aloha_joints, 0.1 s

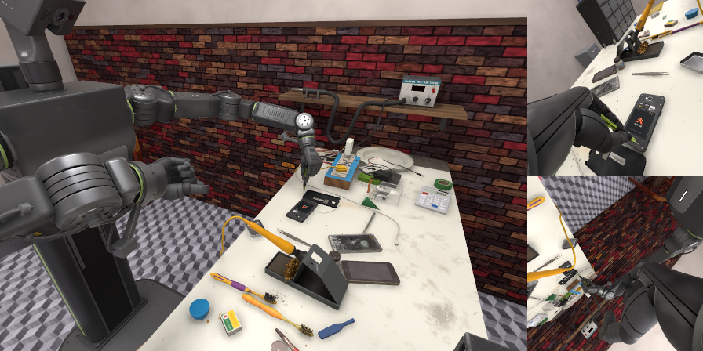R joints 81 49 -74 112 129 -42 -139, 486 -5 316, 60 76 -24, -79 54 -29, 16, tips 14 20 91, 14 59 92, 5 37 62, -8 34 56, -18 33 50. L joints 64 71 -73 59 128 -65 -65, 518 482 95, -5 -16 -99, -75 66 -7, 0, tips 13 -29 104, 14 -46 106, 5 -38 53, -8 -34 48, -17 -32 45. Torso joints 660. Camera 762 -319 558, -40 78 -48, 89 46 0
[1.111, 1.234, -1.273, 1.028, 2.239, -1.132, -1.140, 0.00, 0.013, -0.029, 0.104, 0.014, -0.046, 0.106, 0.005, -0.038, 0.053, -0.008, -0.034, 0.048, -0.017, -0.032, 0.045, 1.422, 0.862, -1.291, 1.950, 2.257, -0.740, -2.428, 0.19, 0.014, 0.020, 0.091, 0.014, 0.059, 0.092, 0.005, 0.037, 0.062, -0.008, 0.034, 0.056, -0.018, 0.033, 0.050, 0.660]

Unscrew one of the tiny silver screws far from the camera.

[1.119, 1.218, -1.271, 0.999, 2.235, -1.167, -1.163, 0.00, 0.016, -0.049, 0.096, 0.018, -0.025, 0.096, 0.005, -0.038, 0.053, -0.008, -0.034, 0.048, -0.017, -0.032, 0.045, 1.422, 0.862, -1.291, 1.951, 2.258, -0.740, -2.428, 0.19, 0.014, 0.019, 0.091, 0.015, 0.059, 0.092, 0.005, 0.036, 0.062, -0.008, 0.034, 0.055, -0.018, 0.033, 0.050, 0.660]
